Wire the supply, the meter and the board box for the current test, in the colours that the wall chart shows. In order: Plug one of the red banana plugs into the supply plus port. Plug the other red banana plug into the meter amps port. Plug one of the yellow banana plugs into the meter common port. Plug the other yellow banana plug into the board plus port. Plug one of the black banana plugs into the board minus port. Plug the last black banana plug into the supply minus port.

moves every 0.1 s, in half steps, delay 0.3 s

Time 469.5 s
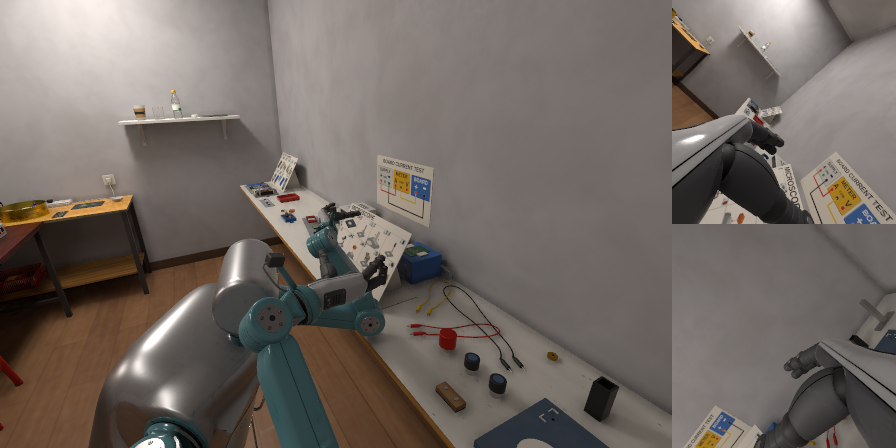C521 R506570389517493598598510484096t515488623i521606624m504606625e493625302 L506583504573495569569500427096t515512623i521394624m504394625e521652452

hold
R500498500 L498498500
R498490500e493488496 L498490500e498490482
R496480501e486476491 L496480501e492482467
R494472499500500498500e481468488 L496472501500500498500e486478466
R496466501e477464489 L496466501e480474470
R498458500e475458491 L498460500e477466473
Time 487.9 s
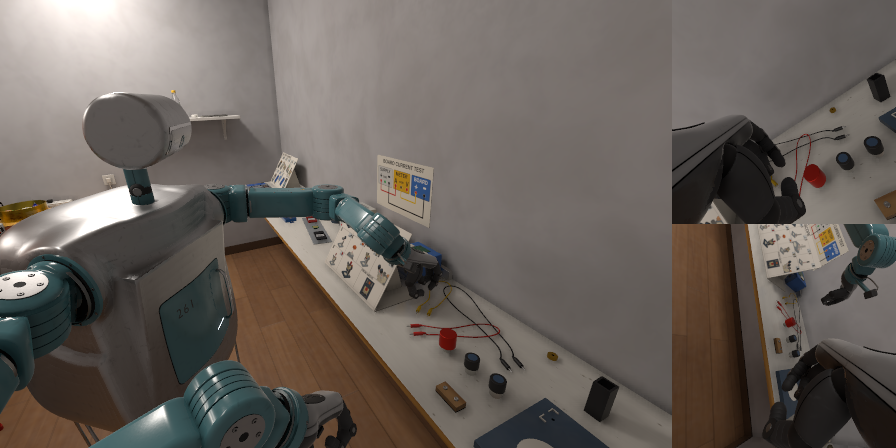C521 R497611319530594484548500588008t517530607i518563608m506544574e414569264 L551609416512599500419510442008t518470606i518436608m506457574e493563467

L482500564511478514500e494458510
L484496555509480512500e495466505
L484496547509482510500e495474505
L487496540506484507500e497478503
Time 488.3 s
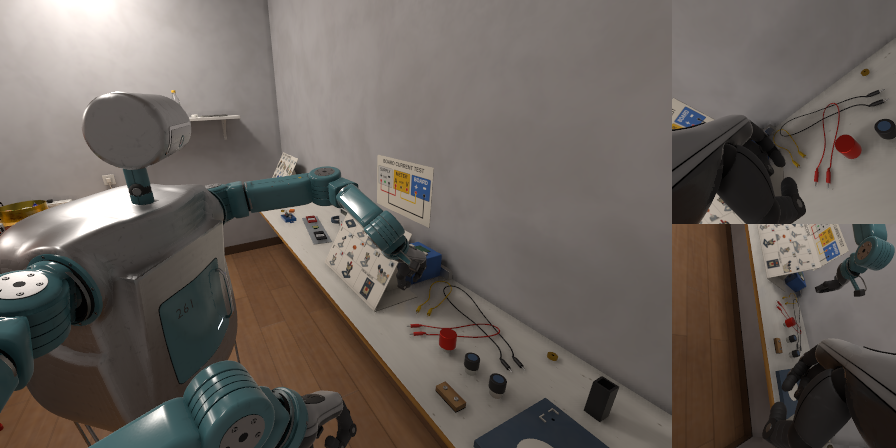C521 R497611319530594484548500588008t517530607i518563608m506544574e414569264 L545612431497599511428506430008t518470606i518436608m506457574e492552470

L490498529505488505500e497484503
L494496518503492503500e497488503
L496498509
hold
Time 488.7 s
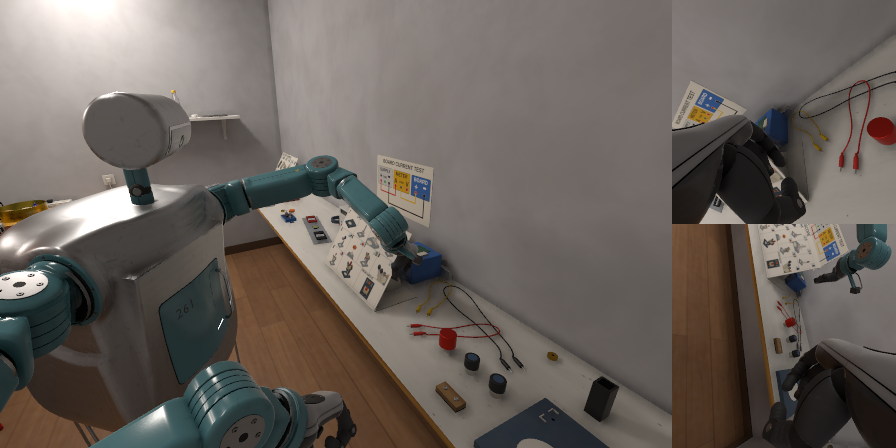C521 R497611319530594484548500588008t517530607i518563608m506544574e414569264 L542611442488598516438505422008t518470606i518436608m506457574e491546472

hold
hold
B502498503
B508493510
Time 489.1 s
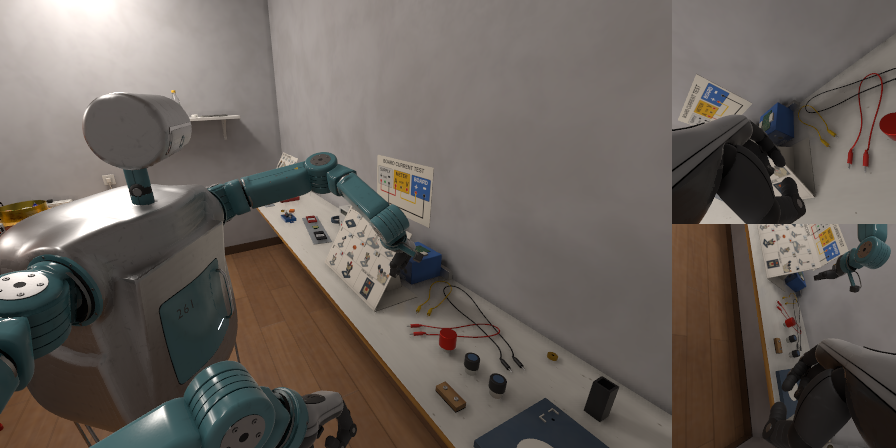C521 R497610319530594484548500588008t517530607i518563608m506544574e414569264 L541610444486598516441505419008t518470606i518436608m506457574e491545473

B515487519
R503502497500500502500 B523480528
L503502497 B531474537
B537469545
B542466551
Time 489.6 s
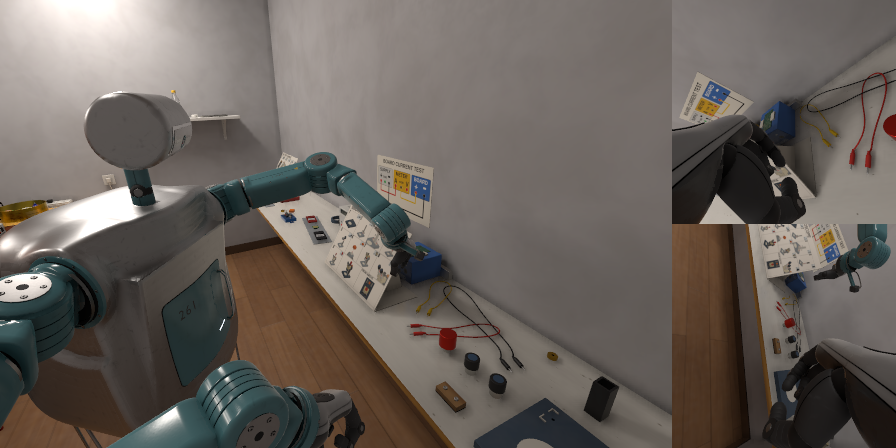C521 R502610318531594484545500589008t517530607i518563608m506544574e421569261 L542610445486598516443505418008t518470606i518436608m506457574e491545472

B546463556
B550460559
B552458562
B552458563
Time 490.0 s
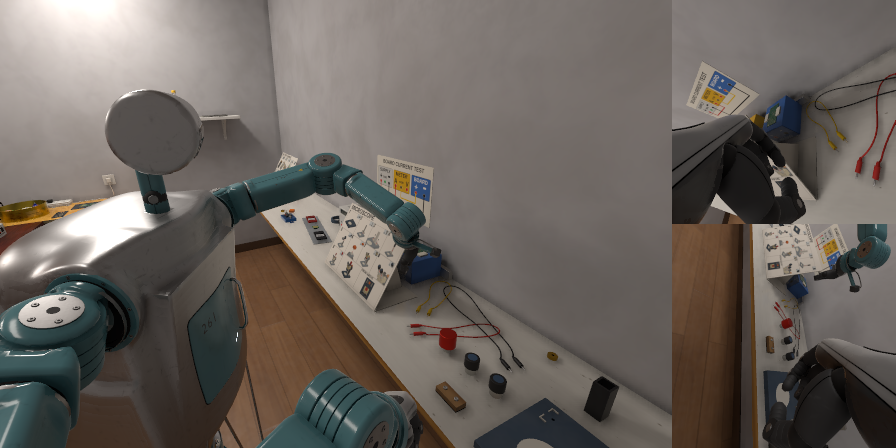C521 R524610318532594489533500594008t517530607i518563608m506544574e452569251 L548610449484598514455505411008t518470606i518436608m506457574e494545469

B551459562
B550460560
B547463556
B542466551
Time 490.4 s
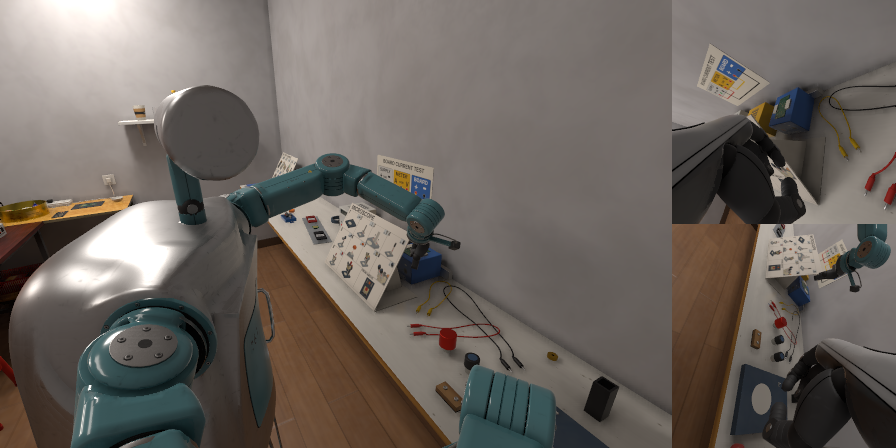C521 R557611323533594495515500599008t517530607i518563608m506544574e498569244 L555610456482598511472505404008t518470606i518436608m506457574e498545466

B536470545
B530475538
B524480529
R498500500 B516486520
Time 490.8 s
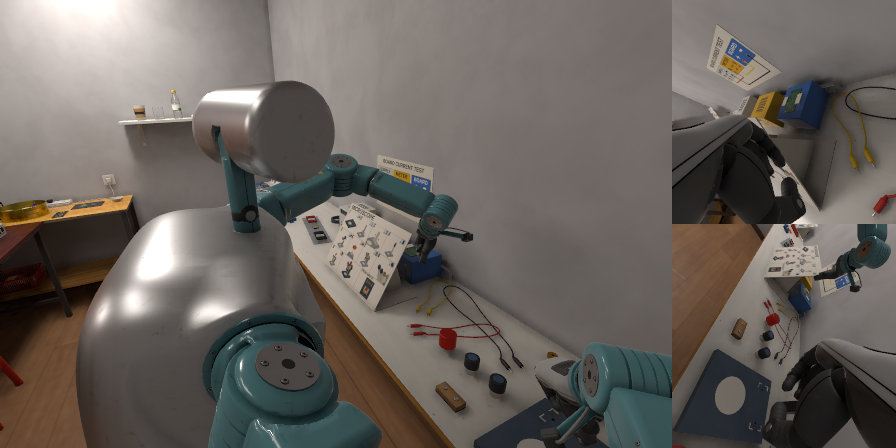C521 R585611333534594501498500600008t517530607i518563608m506544574e541569245 L561611464480598507489505401008t518470606i518436608m506457574e502545463

B508492510
hold
hold
hold
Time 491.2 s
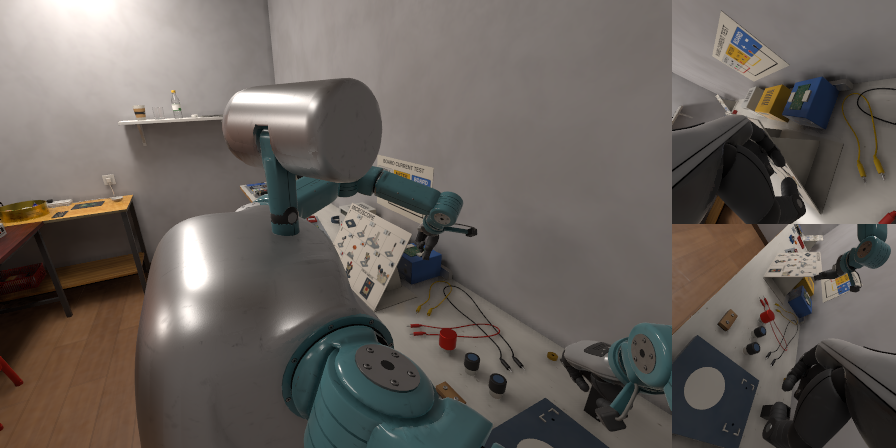C521 R600611341533594504488500599008t517530607i518563608m506544574e564569248 L563611468479598505498505400008t518470606i518436608m506457574e505545463

hold
hold
hold
hold
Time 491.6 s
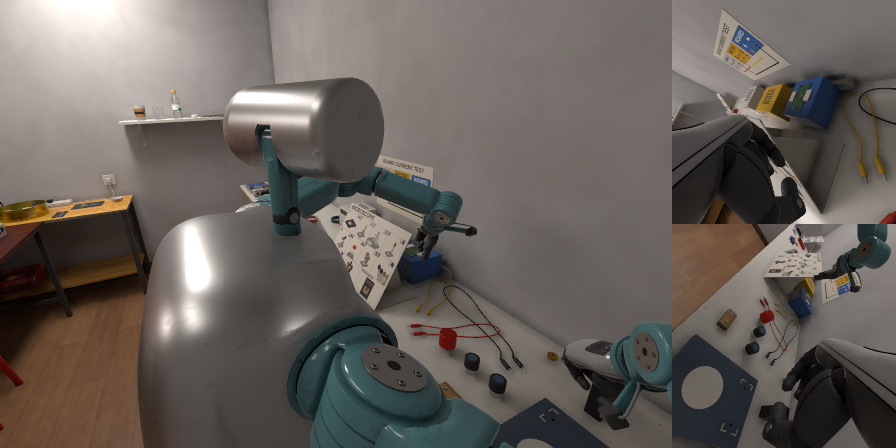C521 R600610341534594504488500599008t517530607i518563608m506544574e564569248 L562610469479598505499505400008t518470606i518436608m506457574e505545462

L497522495
L491548490
L486576485
L483592481
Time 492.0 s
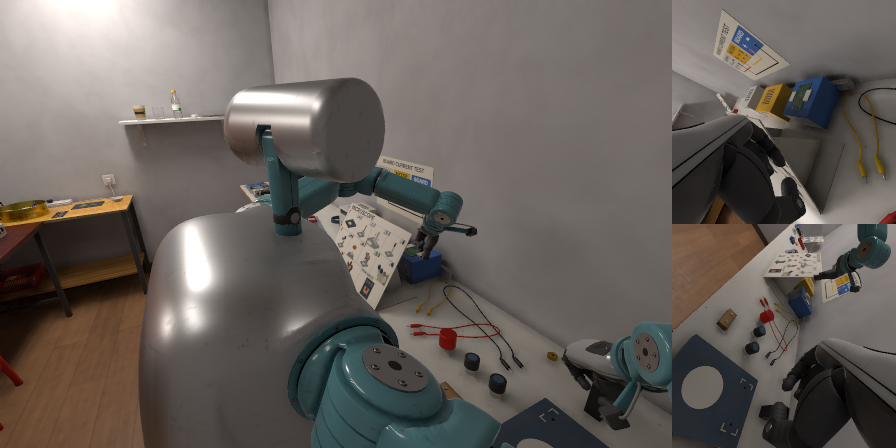C521 R600610341534594504488500599008t517530607i518563608m506544574e565569248 L563611468479598505499505400008t518470606i518436608m506457574e505545462

L482602477e513548495
L480604476e514548490
L482600477e514552489
L483594479e510554489
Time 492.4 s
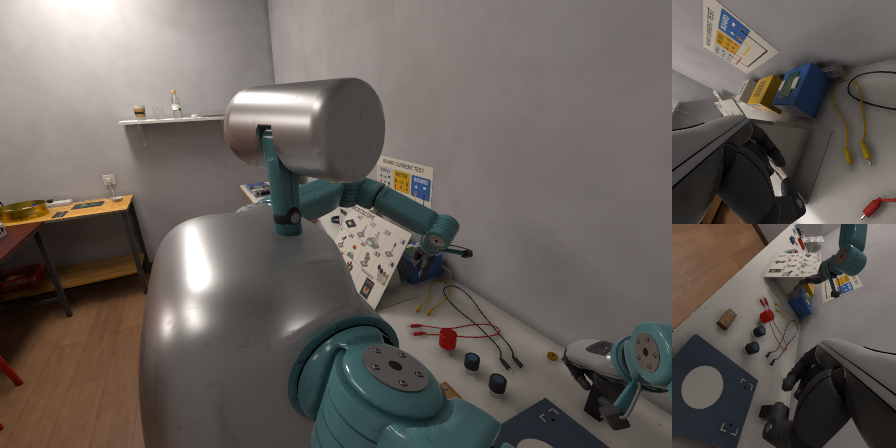C521 R600611341534594504488500599008t517530607i518563608m506544574e565569248 L560627465479598505499505400008t518470606i518436608m506457574e506552463

L486576483e508544490
L489554488e508532490
L494528493
hold
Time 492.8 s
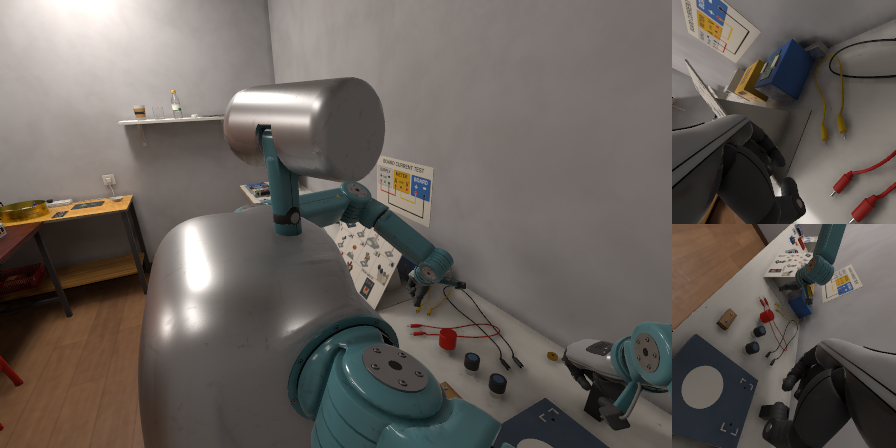C521 R600611341534594504488500599008t517530607i518563608m506544574e565569248 L556648460479598505499505400008t518470606i518436608m506457574e509563460

hold
hold
L499520504500498500500
L496542507500496500500
L492562508500496500500
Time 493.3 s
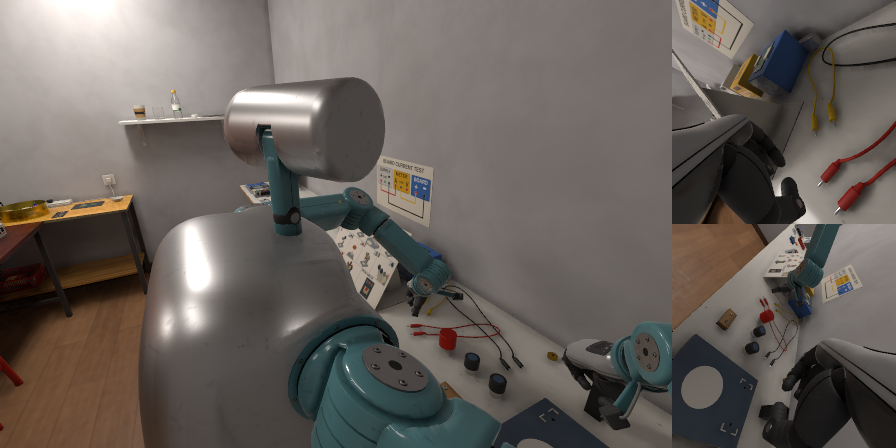C521 R600610341534594504488500599008t517530607i518563608m506544574e565569248 L555653459479598505499505400008t518470606i518436608m506457574e510567459

L490570511500496500500
L494564508
L503548503
L516526500e515518478
